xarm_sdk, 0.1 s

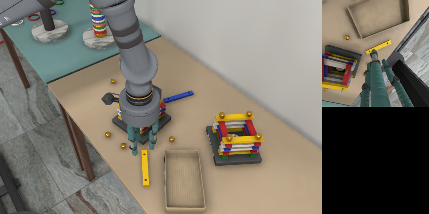R 528 -206 96, 1 0 -100, -27 -96 0, 43. Camera 256 -592 760, 45 51 -73, 78 -63 4
arm.set_servo_cartesian([527.7, -206.1, 96.1, -180.0, -0.7, -15.7])
arm.set_gripper_position(289)

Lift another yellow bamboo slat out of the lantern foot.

arm.set_servo_cartesian([545.7, -169.5, 125.8, -179.8, -0.3, -24.6])
